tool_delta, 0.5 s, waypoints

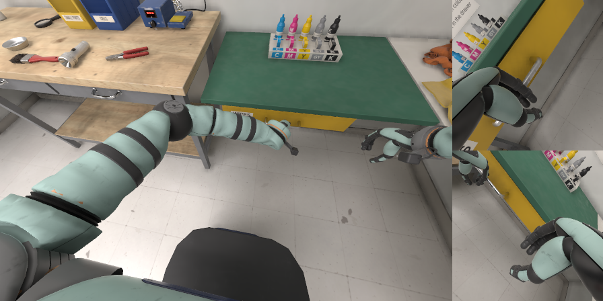R 387 390 203, -1 100 -9, 7 9 99, 29, tips 13 19 104, 18 60 105, 3 60 105. L 205 526 368, 11 98 18, -50 21 -84, 11, tips 13 -28 105, 18 -50 105, 3 -53 105. Base. Head 10 46. Camera 1242, -4 87 49, 100 5 0

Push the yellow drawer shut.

R500500500500500500499t500500500i500501500m500501500 L496490502500500500499t500500500i500500500m500503500 B500500500
